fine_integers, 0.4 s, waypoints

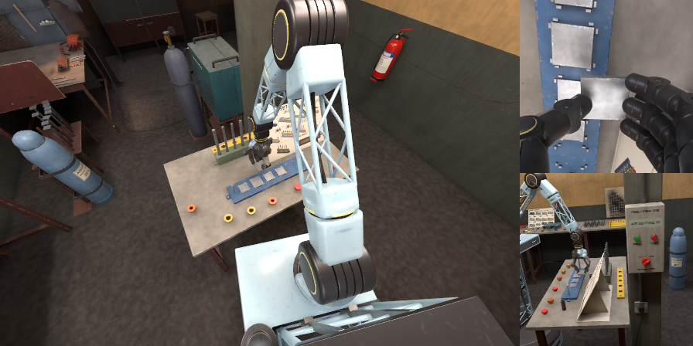R 650 53 104, 0 1 -100, 94 35 0, 35, tips 0 -29 175, 30 29 178, 0 29 178, -30 29 178. Camera 11 188 929, 57 -12 -82, -20 -98 0
64976,5279,10370,-17905,-25713,-60,3487,0,-2895,17533,3034,2918,17777,0,2922,17781,-3034,2935,17759

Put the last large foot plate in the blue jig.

64983,-8833,8955,-18630,-25208,-32,2008,0,-1966,17240,3034,2418,17642,0,2363,17655,-3034,2464,17637
